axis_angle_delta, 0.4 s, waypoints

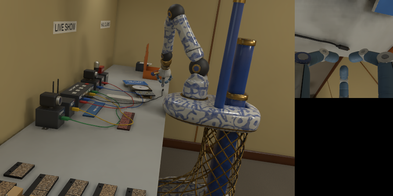R 253 -395 59, 0 -49 -87, 0 -87 49, 23, tips 0 -20 133, 17 9 132, -17 10 133. Base. Camera 220 1637 508, 6 -96 -27, -99 -10 12

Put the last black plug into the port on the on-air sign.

position: -0.3 -0.3 -3.3; rotation: 1.00 0.00 -0.07 26.5; gripper: 2.3; thumb: 0.0 0.0 0.0; index: 0.0 0.0 0.0; middle: 0.0 0.0 0.0
